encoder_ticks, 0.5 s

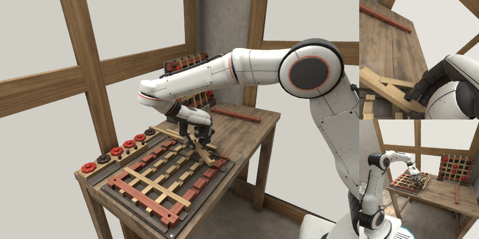R joints -1 27 83 -75 121 89, 582 -128 80, -6 -9 -99, -58 -81 10, 18, tips 21 46 176, 33 85 177, 9 85 177, -14 59 80, -31 59 73. Torso joints 342. Base. Camera 250 480 524, 50 -75 -44, -84 -53 -6
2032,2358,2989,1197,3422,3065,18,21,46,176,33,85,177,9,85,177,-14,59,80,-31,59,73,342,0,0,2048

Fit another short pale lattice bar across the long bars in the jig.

2037,2312,3027,1284,3342,3065,3,25,77,164,32,72,173,8,70,171,-15,60,80,-30,59,72,343,0,0,2048
